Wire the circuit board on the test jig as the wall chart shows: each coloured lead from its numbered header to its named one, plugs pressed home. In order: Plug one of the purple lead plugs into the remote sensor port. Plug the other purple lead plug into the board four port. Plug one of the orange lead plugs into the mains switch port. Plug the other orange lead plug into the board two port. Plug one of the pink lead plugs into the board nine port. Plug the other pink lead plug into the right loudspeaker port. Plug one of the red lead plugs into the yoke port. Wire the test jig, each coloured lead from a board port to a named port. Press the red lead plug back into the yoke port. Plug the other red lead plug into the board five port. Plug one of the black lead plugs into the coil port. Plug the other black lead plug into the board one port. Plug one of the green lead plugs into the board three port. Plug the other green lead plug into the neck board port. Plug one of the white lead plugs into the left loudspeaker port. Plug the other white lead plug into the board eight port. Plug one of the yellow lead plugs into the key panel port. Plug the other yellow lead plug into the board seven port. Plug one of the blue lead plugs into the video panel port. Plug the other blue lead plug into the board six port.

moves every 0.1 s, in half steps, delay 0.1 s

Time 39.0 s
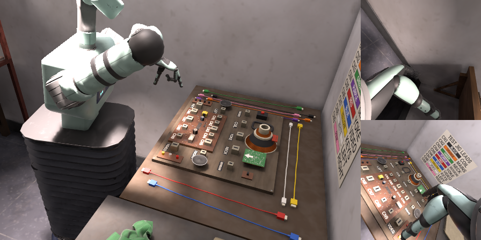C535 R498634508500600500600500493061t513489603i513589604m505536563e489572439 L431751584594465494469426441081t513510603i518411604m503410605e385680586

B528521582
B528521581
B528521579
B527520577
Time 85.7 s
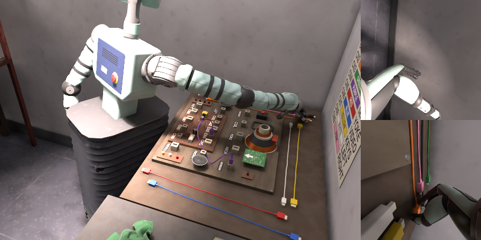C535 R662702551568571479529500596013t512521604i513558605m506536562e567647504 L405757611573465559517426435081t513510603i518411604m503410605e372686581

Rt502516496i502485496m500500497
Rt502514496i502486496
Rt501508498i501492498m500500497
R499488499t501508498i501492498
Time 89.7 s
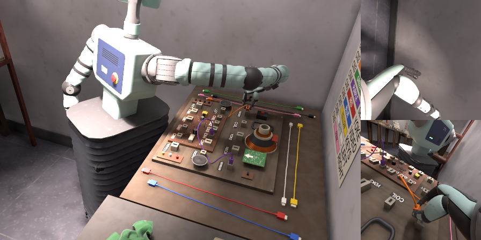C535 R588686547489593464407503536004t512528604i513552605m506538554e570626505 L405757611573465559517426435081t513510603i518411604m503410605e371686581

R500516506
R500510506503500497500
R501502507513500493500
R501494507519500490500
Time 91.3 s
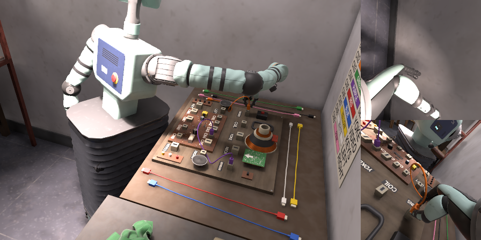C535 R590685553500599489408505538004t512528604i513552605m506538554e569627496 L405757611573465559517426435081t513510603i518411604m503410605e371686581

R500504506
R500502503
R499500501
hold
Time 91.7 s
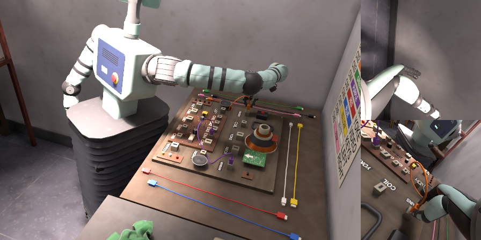C535 R590686554500599489408504538004t512528604i513552605m506538554e569627497 L405757611573465559517426435081t513510603i518411604m503410605e371686581

hold
R500496503498498510500
R501498504497496517500
R499502504497496511500
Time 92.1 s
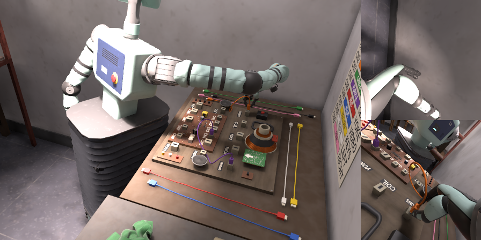C535 R590686554494599488407498537004t512528604i513552605m506538554e570628501 L405757611573465559517426435081t513510603i518411604m503410605e371686581

R497502503
R497502500500500500500
R499504499
R499504499
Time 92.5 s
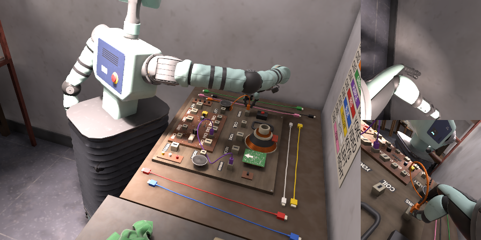C535 R590687554492599487407497536004t512528604i513552605m506538554e570629502 L405757611573465559517426435081t513510603i518411604m503410605e371686581

Rt501506498i501494498
Rt501507498i501493498
Rt501506498i501494498
Rt501507498i501493498m500500499
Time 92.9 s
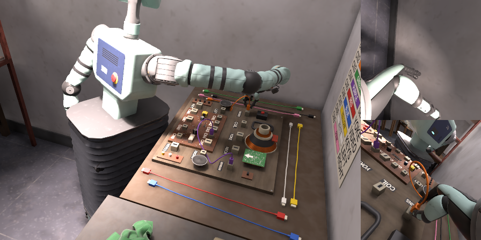C535 R590688554492599487407497536004t512529604i513552605m506538554e570629502 L405757611573465559517426435081t513510603i518411604m503410605e371686581

Rt501512496i502488496m499500500
R499498499500504500500t502519492i503481492
R497500497503504500500t503523490i504478490
R499502496507502502500t503523489i504477489
R499504496503502500500t503523490m500500499
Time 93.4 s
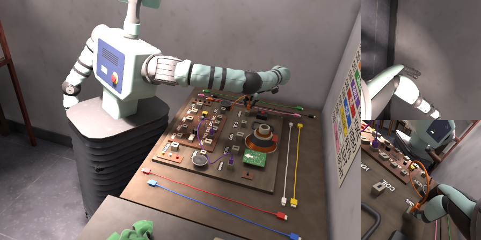C535 R590688554491599489407496538002t512530603i513551605m505538554e570630501 L405757611573465559517426435081t513510603i518411604m503410605e371686581

R497506500496502496500
R499510501493502498500
R501512499494502508500
R503512497501502513500
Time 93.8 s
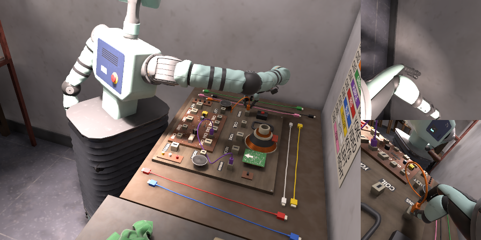C535 R590688554491599487408497539001t511530603i516551605m505538553e570630503 L405757611573465559517426435081t513510603i518411604m503410605e372686581

R504514496507502513500t506522490i502477489
R502516493508502506500
R497516494504502493500t504522490
R494516494497500489500
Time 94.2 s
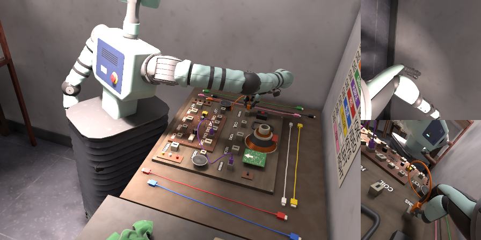C535 R590689554484598491409489541001t511531603i514552605m505538553e570631503 L405757611573465559517425435081t513510603i518411604m503410605e372686581

R496514499493496490500
R497514500493494496500
R500508500494496506500
R500508500498496507500
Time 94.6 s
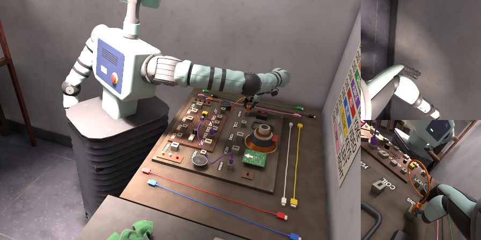C535 R590690554490599488408496539001t511531603i513552604m505538553e570631503 L405757611573465559517426435081t513510603i518411604m503410605e372686581

R499508499501498501500
R497508497503500497500
hold
hold
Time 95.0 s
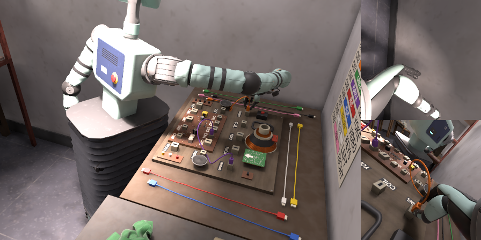C535 R590690554489599489408494538001t511531603i513552604m505538553e570631503 L405757611573465559517426435081t513510603i518411604m503410605e372686581

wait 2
R499504499t503517493i503482493
R497500500t501506498i501494498
R497498500t500499500i500501500
R497494500t500499500
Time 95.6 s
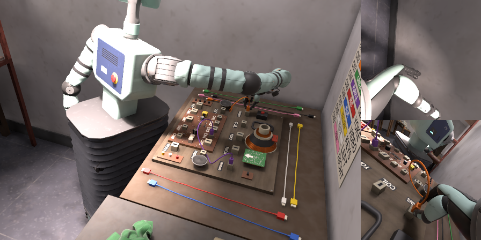C535 R590690554489599489408494538003t511529603i513552604m505538553e570631503 L405757611573465559517426435081t513510603i518411604m503410605e371686581

R499478499t500499500i500502500
R496458499500498500500t500499500i500502500
R490428504504492499500t500498500i500502500
R483404511509482497500t501495500i500502500m500499502
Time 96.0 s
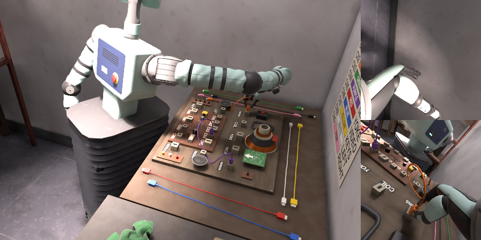C535 R590684554489599489407494536006t511528603i513555605m505538553e570626501 L405757611573465559517426435081t513510603i518411604m503410605e371686581

R469406525514466495500t501495501m500499506
R456422538520452495500t501496501m500499507
R448442545525444498500t501497501i500501501
R446460547527442499500m500500504
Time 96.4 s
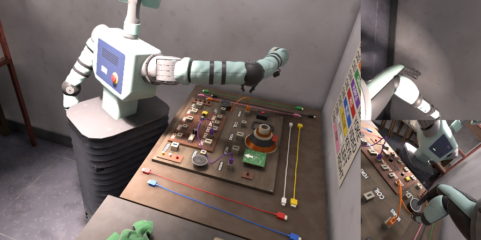C535 R583665561495600500400495507011t512522604i513557605m505536559e570617503 L405757611573465559517426435081t513510603i518411604m503410605e371686581

R444474546527440502500m500500502
R446486547528440506500m500500502
R447496549528440509500
R446504550528440512500
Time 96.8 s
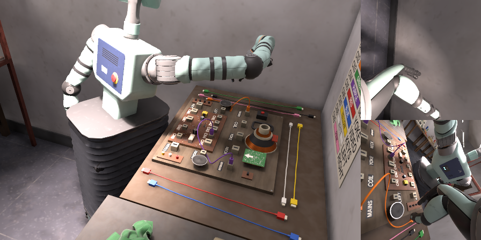C535 R571661572489598518408496461013t513521604i513558606m505536561e570616512 L405757611573465559517426435081t513510603i518411604m503410605e371686581

R447516549525442514500
R450526549522442517500
R453538549521440519500
R454552547520442520500
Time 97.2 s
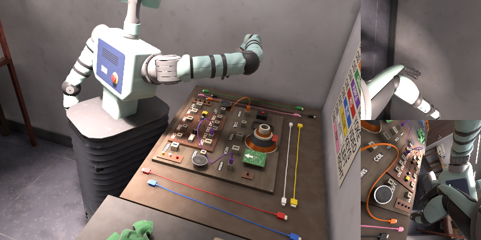C535 R559666584467591525436498423013t513521604i513558606m505536562e569618526 L405757611573465559517426435081t513510603i518411604m503410605e371686581

R460568542515448521500
R466582533511454520500
R477578522510468513500
R489562511506482506500
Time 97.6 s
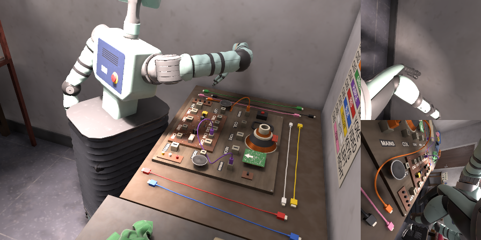C535 R550682592444581517470498405013t513521604i513558606m505536562e564626542 L405757611573466559517425436081t513510603i518411604m503410605e371686581

R496540501503492503500
R499518499
R500506497
hold
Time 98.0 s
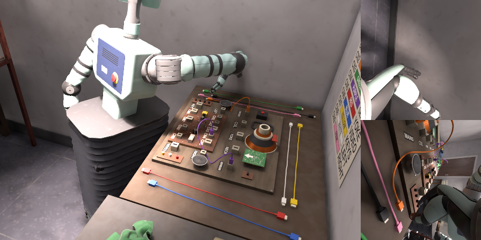C535 R549690593441580515475500403013t513521604i513558606m505536562e563629544 L405757611573465559517426435081t513510603i518411604m503410605e371686581

hold
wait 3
R500498497
hold
hold
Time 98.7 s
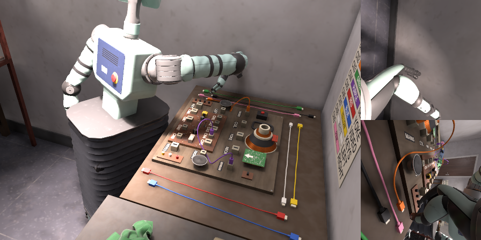C535 R550690593442580515475500403013t513521604i513558606m505536562e563629544 L405757611573465559517426435081t513510603i518411604m503410605e371686581

hold
R499524496
R500548494
R500550497
R500540497501502499500
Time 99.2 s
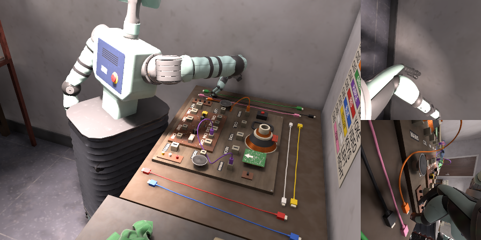C535 R550697592442580515475500403013t513521604i513558606m505536562e561634545 L405757611573465559517426435081t513510603i518411604m503410605e371686581

R499526499
R499512499
R499504499
hold
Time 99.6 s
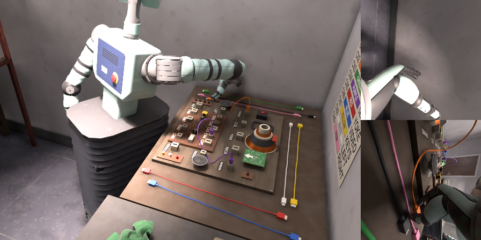C535 R550702592442580516474500403013t512521604i513558606m505536562e561637546 L405757611573465559517426435081t513510603i518411604m503410605e371686581

hold
Rt501505500i500494500
hold
Ri501493499
Rt502506500i501492499
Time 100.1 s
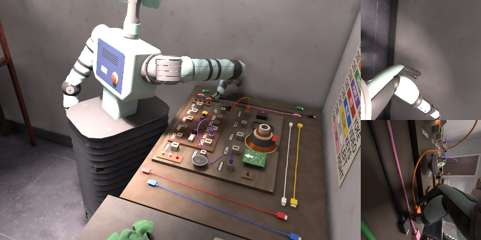C535 R550702592442580516474501404011t511522605i512555606m505536562e561637546 L405757611573465559517426435081t513510603i518411604m503410605e372686581

Rt502502500i501492500
Ri501494500
Ri501492499
Ri501491498
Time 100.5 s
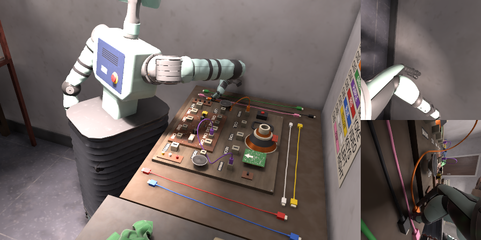C535 R550702592442580516474500404008t511522605i513550606m505536562e561637546 L405757611573465559517426435081t513510603i518411604m503410605e372686581

hold
Rt502504500i501494499
Rt502509498i501492497
Rt502515496i502487495m500500498
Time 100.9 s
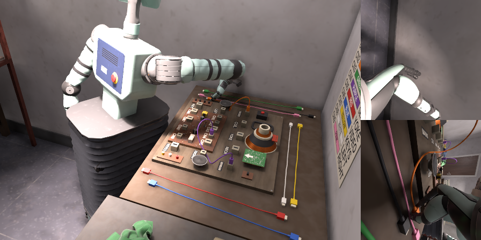C535 R550702592442580516474501404007t511522605i513547606m505536562e561637546 L405757611573465559517426435081t513510603i518411604m503410605e371686581

Rt503519495i503483493m500500497
hold
R496498499m500500497
R499490499
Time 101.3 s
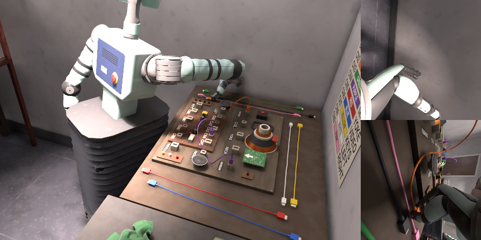C535 R550702592442580516474500403004t511524605i515546606m505536559e561637546 L405757611573465559517426435081t513510603i518411604m503410605e371686581

R501472499m500500497
R503448494t503514496i500486494
R506428483499506496500t503510497i499490496m500500497
R515414469496514490500t503509498i500490497
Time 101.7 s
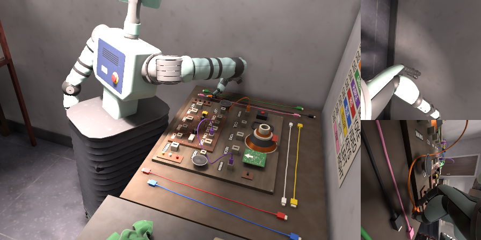C535 R551694592443580516473500404004t510524605i514546606m505536556e564630541 L405757611573466559517426435081t513510603i518411604m503410605e371686581

R523412455495522486500t503511497i502489496m500501498
R530416442492530483500t502513497i503487495
R535426433489534480500t501514496i502485494m500501499
R536436426485536479500t501516496e513466412
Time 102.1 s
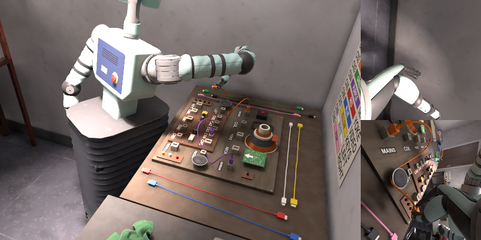C535 R557676582457588522455501411005t511524605i515546606m505537554e569619523 L405757611573465559517426435081t513510603i518411604m503410605e371686581

R534444420482540479500t503517495i502484493
R529454418481544477500
R522462417478546477500
R515470415473548478500
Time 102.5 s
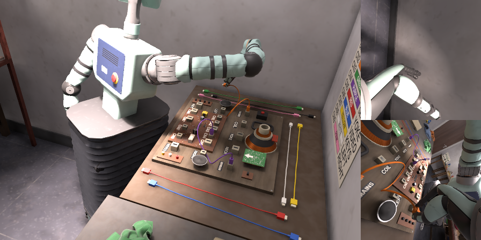C535 R565665564481596520429501429005t509524605i516545606m505538553e569613503 L405757611573465559517426435081t513510603i518411604m503410605e371686581

R507476418471548481500
R497478422468550484500
R488468428466550485500
R480452433466548488500
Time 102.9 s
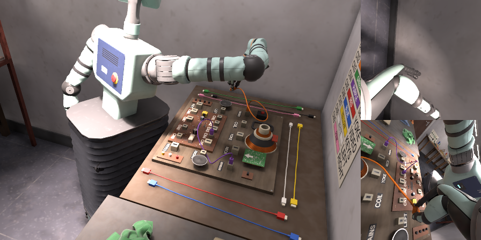C535 R567660546500600502408501460004t509524605i516545606m505538553e565609488 L405757611573465559517426435081t513510603i518411604m503410605e371686581

R470446437466548494500
R461452440465550495500
R455482446465550498500
R450526451466548502500
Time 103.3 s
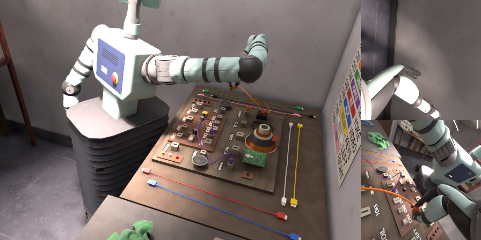C535 R560651531502597476400501496003t509525604i516544606m505538553e559605476 L405757611573465559517426435081t513510603i518411604m503410605e371686581

R454560461469542505500
R461582471474534505500
R469594480483526505500
R479596487487520504500
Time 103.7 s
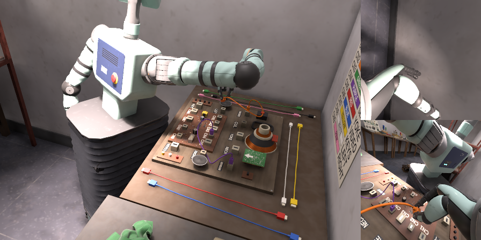C535 R550666523489590457403501525002t508526604i516543605m505538553e558611472 L405757611573465559517426435081t513510603i518411604m503410605e371686581

R486582494491512503500t507514496
R492562497497506500500
R496540499
R497518500500502500500
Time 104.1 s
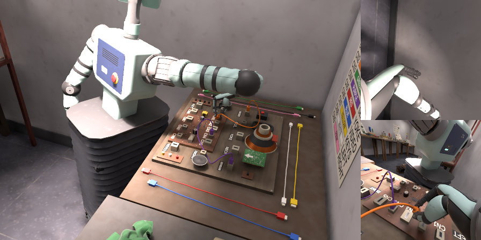C535 R548683521484587453406500533002t510526604i516544605m505538553e560617473 L405757611573466559517426435081t513510603i518411604m503410605e371686581

R497506500t505513496i500488495
R497500500501500499500t504509498i499492497
Rt503507499i499494498
Ri501492497m500500501
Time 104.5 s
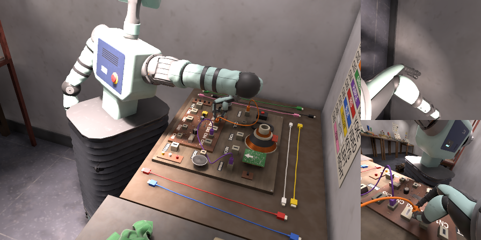C535 R548685521484587454406500534003t511525605i514545606m505538553e560617473 L405757611573465559517426435081t513510603i518411604m503410605e371686581

hold
Rt501508498
hold
R499496501
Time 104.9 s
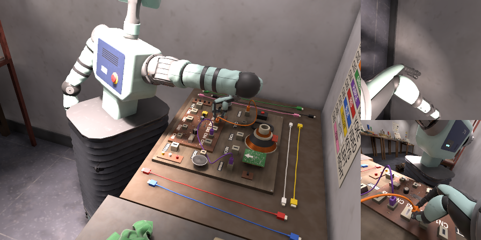C535 R548685521484587454406500534005t512524605i514545606m505538554e560617473 L405757611573465559517426435081t513510603i518411604m503410605e371686581

hold
hold
R497496500t500510497m500500501
hold
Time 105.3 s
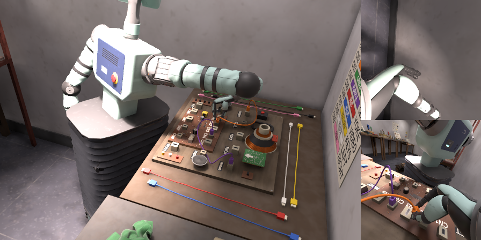C535 R548685522484587454406500534006t511523605i514546606m505538554e560617473 L405757611573465559517426435081t513510603i518411604m503410605e371686581

R497498500499500499500
R496502504496506496500
R493506507492510491500
R491506508490512490500
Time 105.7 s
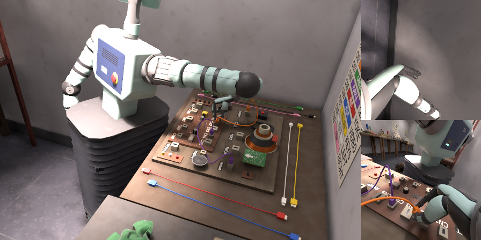C535 R548685522484587453407502535006t510524605i514546606m505538555e560618474 L405757611573465559517426435081t513510603i518411604m503410605e371686581

R491508508492510489500
R494510506496506493500
R499512504500502497500
R500504506509500494500
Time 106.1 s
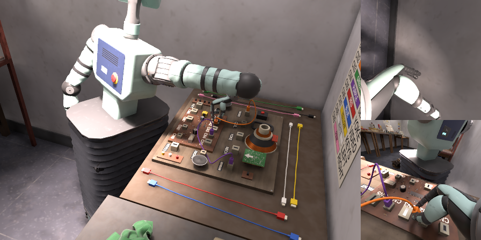C535 R546688523487585449410511542006t509524605i514546606m505538555e561619475 L405757611573465559517426435081t513510603i518411604m503410605e371686581

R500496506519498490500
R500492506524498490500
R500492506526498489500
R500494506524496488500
